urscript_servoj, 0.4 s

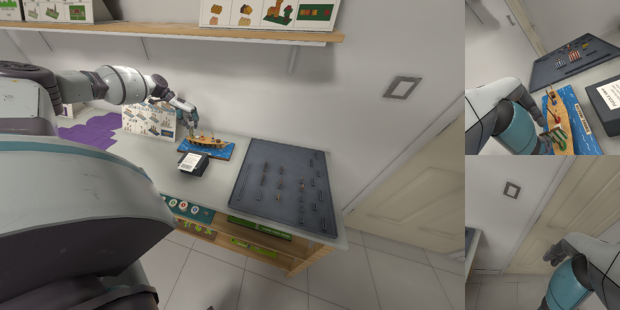R joints 109 56 -51 119 -108 102 -127, 648 -246 496, 0 0 -100, 100 0 0, 119, tips 21 -14 152, 30 130 154, 6 130 155. L joints 84 95 -80 73 146 -64 -87, 507 769 148, 5 -11 -99, -69 71 -12, 8, tips 21 -37 153, 24 -79 155, 8 -54 92. Torso joints 475. Base. Head 48 44. Camera 175 61 640, 49 53 -69, 74 -68 0
servoj([1.8971, 0.9800, -0.8872, 2.0744, -1.8883, 1.7855, -2.2173]) # right
rq_move(0) # right
set_thumb([0.021, -0.014, 0.152]) # right
set_index([0.030, 0.130, 0.154]) # right
set_middle([0.006, 0.130, 0.155]) # right
servoj([1.4574, 1.6596, -1.3999, 1.2720, 2.5404, -1.1219, -1.5162]) # left
rq_move(237) # left
set_thumb([0.021, -0.037, 0.153]) # left
set_index([0.024, -0.079, 0.155]) # left
set_middle([0.008, -0.054, 0.092]) # left
set_torso([0.475])
set_base([0.000, 0.000, 0.0000])
set_head([0.8294, 0.7673])

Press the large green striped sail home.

servoj([1.8973, 0.9790, -0.8878, 2.0736, -1.8888, 1.7857, -2.2173]) # right
servoj([1.4693, 1.6397, -1.3676, 1.2155, 2.5108, -1.2634, -1.6178]) # left
rq_move(238) # left
set_middle([0.008, -0.054, 0.093]) # left
set_base([0.000, 0.000, -0.0001])
